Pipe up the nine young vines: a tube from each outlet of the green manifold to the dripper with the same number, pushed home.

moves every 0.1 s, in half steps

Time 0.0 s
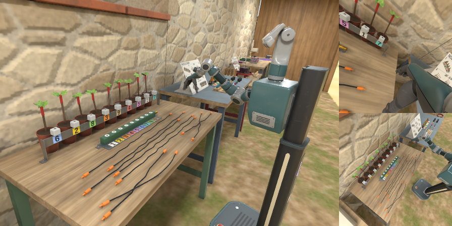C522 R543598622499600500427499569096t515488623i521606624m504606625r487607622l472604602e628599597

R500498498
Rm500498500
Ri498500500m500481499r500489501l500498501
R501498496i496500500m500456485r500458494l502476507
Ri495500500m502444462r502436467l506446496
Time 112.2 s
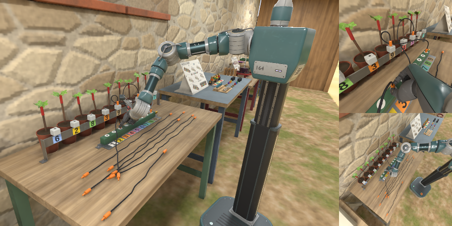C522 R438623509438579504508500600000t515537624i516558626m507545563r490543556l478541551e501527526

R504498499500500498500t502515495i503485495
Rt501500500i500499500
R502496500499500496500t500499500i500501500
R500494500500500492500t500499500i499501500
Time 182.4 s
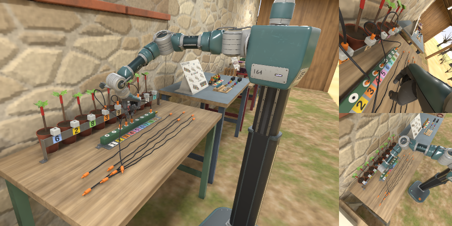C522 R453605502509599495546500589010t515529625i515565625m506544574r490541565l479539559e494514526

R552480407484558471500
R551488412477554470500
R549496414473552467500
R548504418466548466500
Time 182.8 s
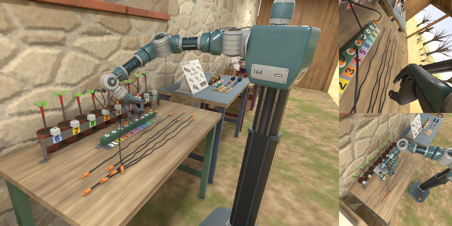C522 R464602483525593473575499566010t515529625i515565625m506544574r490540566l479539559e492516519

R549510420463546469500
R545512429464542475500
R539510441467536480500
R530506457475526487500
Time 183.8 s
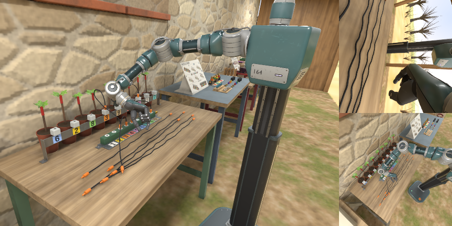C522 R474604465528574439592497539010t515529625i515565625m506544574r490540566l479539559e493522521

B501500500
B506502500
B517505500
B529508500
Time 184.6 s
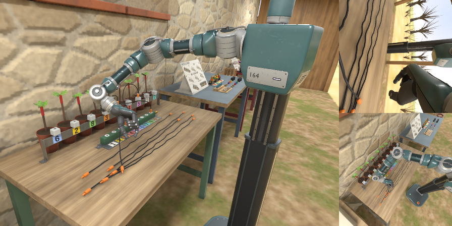C522 R461604444528574439592497539010t515529625i515565625m506544574r490540566l479539559e482522502

B543512500
B535509500
B525506500
R505498503 B512503500
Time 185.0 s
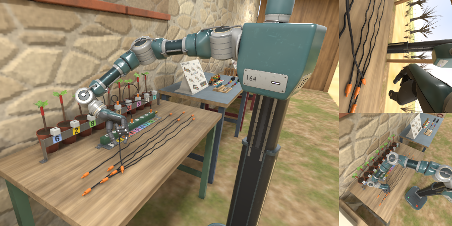C522 R455604432528574439592497539010t515529625i515565625m506544574r490540566l479539559e474521489

hold
hold
hold
hold
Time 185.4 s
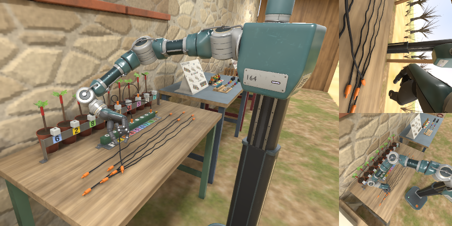C522 R455604433528574439592498539010t515529625i515565625m506544574r490540566l479539559e474521488

hold
hold
hold
hold
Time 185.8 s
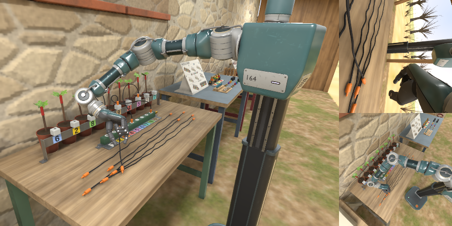C522 R455604432528574439592497539010t515529625i515565625m506544574r490540566l479539559e474522487

hold
hold
hold
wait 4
R504514501500502500500
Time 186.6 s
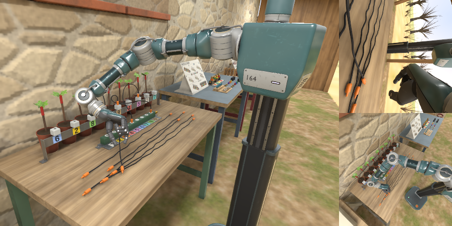C522 R455605432528574439592497539010t515529625i515565625m506544574r490540566l479539559e474522488

R506534501500504502500
R509562502502508502500
R509582502504510501500
R509592504504512501500
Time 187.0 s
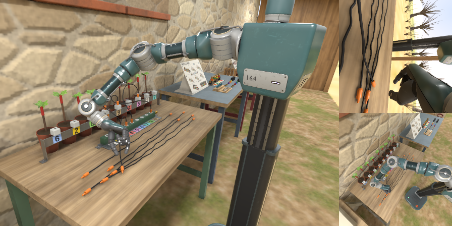C522 R456619432524575439594497534010t515529625i515565625m506544574r490540566l479539559e474527484

R509590504502510502500
R507574503502508502500
R504556501
R504536501500502502500
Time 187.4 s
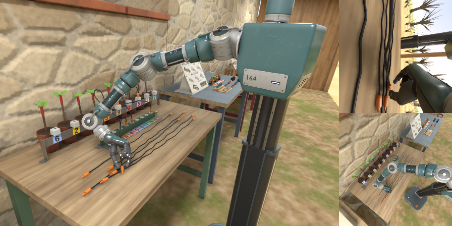C522 R456634433521576439596497529010t515529625i515565625m506544574r490540566l479539559e474537477

R504520499
hold
R502502500
Rt501499500
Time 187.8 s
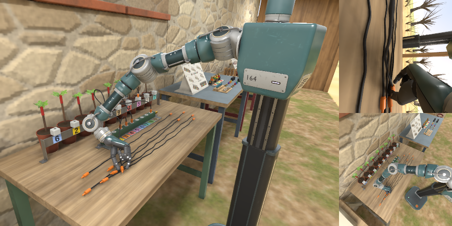C522 R456635433520576438596498529009t514530624i515565625m506544574r490540566l479539559e475539476

hold
Rt502498500
hold
Rt503497500
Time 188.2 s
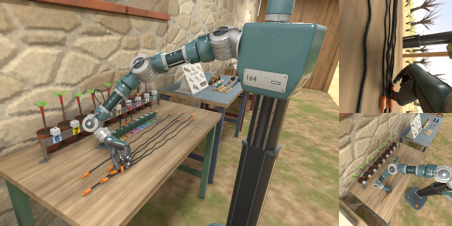C522 R456635433520576438596498529009t514530624i515565625m506544574r490540566l479539559e475539476

Rt502501501i500499501
Rt502503501i500497501
Rt501503501i500496500
Rt501505500i500493500
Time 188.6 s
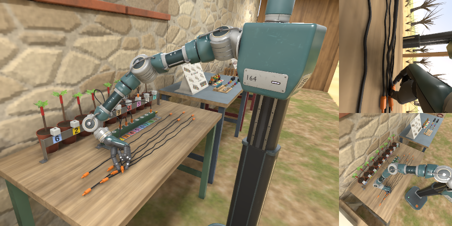C522 R456635433520576438596498529006t513532625i515563626m506544574r490540566l479539559e475539476

Rt502506500i501493500
Rt502506500
Rt502503499
Rt503509497i501490497m500500499r500500499l500500499
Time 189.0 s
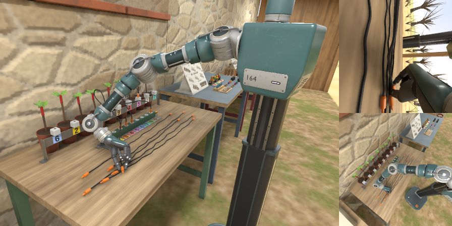C522 R456635433520576438596498529002t513534625i516559627m506544574r490540566l479539559e475539476

Rt503515496i502485495m500500497r500500497l500500497
Rt504517495i503483494
Rt504517495m500500497r500500497
Rm500500497r500500497l501501498
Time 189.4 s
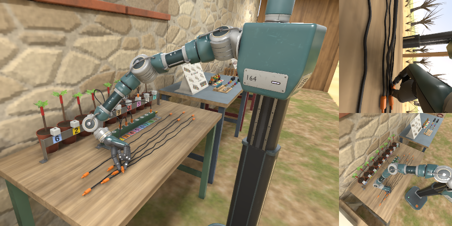C522 R456635433520576438596498529000t512535625i517557626m506544571r490540563l479539557e475539476

R504498501m500500497l501501498
R504490501m500500497r500500497l501501498
R504482501i501484494m500500497r500501497l500500498
R503466504502498502500
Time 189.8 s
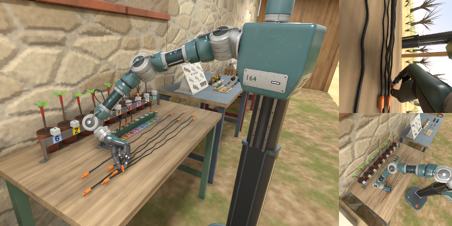C522 R456633433520576439596497529000t513535625i517557626m506544567r490540559l479540554e475538477

R503450505507496503500m500500497r500501497l500500498
R506434517515492505500
R506422529526486509500
R507412543536478515500m500501498r500501499l500501499
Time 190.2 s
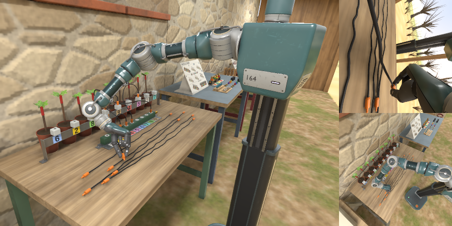C522 R456620438520585451593498536001t513535625i516557626m506544564r490541557l479540552e474527485

R509408553543474522500e508432547
R512408559548472527500e514438548
R513408561551472528500r499502499l500501499
R513408563549470531500
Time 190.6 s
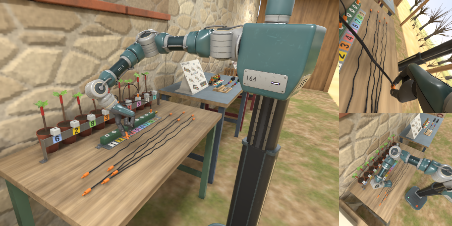C522 R457604450510598481586501551001t513535625i516557626m506545563r490542556l478541551e477514496

R513410563548470533500
R513418561546470535500
R508426556544468536500
R497444544538462535500
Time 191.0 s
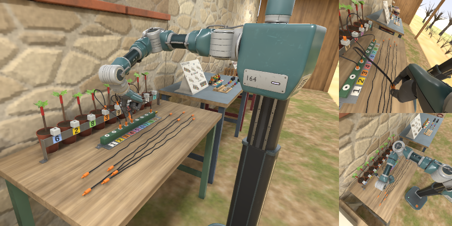C522 R458585465482597516570502571001t513535625i516557626m506545563r490543556l478542551e483511504

R488462529531456530500
R477484515522450528500
R467500507518446527500
R462512502514442526500
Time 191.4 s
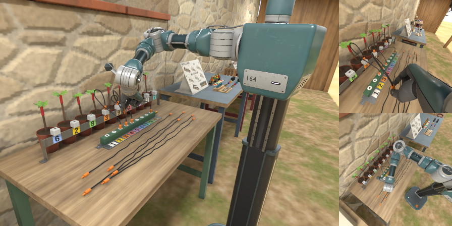C522 R452582468459589519544501590001t513535625i516557626m506545563r490543556l478542551e484511506

R461514500509442525500
R465512499507448523500
R471510500504456520500
R480506500501468514500
